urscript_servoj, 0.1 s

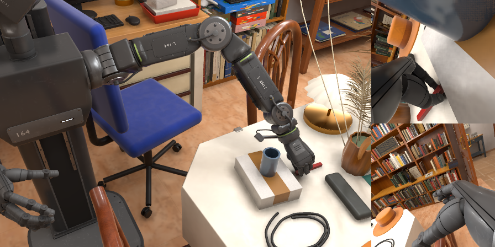R joints 67 47 -49 136 -139 65 -58, 480 -30 1088, 27 88 -39, 96 -27 6, 81, tips 13 -10 103, 18 89 104, 3 90 105, -11 90 102, -24 88 86. L joints -42 116 -14 77 13 6 86, 466 642 784, 3 34 -94, -99 11 0, 3, tips 12 -27 105, 13 -48 107, 5 -36 62, -8 -34 56, -18 -33 50. Torso joints 614. Camera 934 -1 1568, -68 36 -64, 47 88 0
servoj([1.1682, 0.8184, -0.8612, 2.3764, -2.4309, 1.1394, -1.0057]) # right
rq_move(0) # right
set_thumb([0.013, -0.010, 0.103]) # right
set_index([0.018, 0.089, 0.104]) # right
set_middle([0.003, 0.090, 0.105]) # right
set_ring([-0.011, 0.090, 0.102]) # right
set_little([-0.024, 0.088, 0.086]) # right
servoj([-0.7353, 2.0178, -0.2386, 1.3393, 0.2226, 0.1099, 1.4927]) # left
rq_move(245) # left
set_thumb([0.012, -0.027, 0.105]) # left
set_index([0.013, -0.048, 0.107]) # left
set_middle([0.005, -0.036, 0.062]) # left
set_ring([-0.008, -0.034, 0.056]) # left
set_little([-0.018, -0.033, 0.050]) # left
set_torso([0.614])

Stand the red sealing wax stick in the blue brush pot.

servoj([-0.7323, 2.0214, -0.2429, 1.3398, 0.2239, 0.1119, 1.4947]) # left
rq_move(255) # left
set_thumb([0.013, -0.034, 0.103]) # left
set_index([0.014, -0.040, 0.103]) # left
set_middle([0.005, -0.036, 0.059]) # left
set_ring([-0.008, -0.034, 0.053]) # left
set_little([-0.018, -0.033, 0.048]) # left
